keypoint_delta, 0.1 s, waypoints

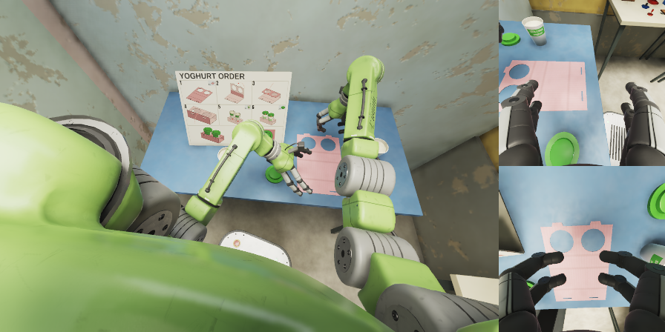R 322 612 463, 0 100 0, 99 0 -11, 47, tips 18 -31 131, 18 31 131, -18 31 131, -18 -31 131. L 187 594 269, 75 64 -15, -15 -5 -99, 126, tips 18 74 147, 18 -74 147, -18 -74 147, -18 74 147. Base. Camera 730, 0 90 44, 100 0 0

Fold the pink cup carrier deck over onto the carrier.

R500529499495500501504500501i500500499m500500499r500500499 L500529500500499500502497500i500500500m500500500 B500500500
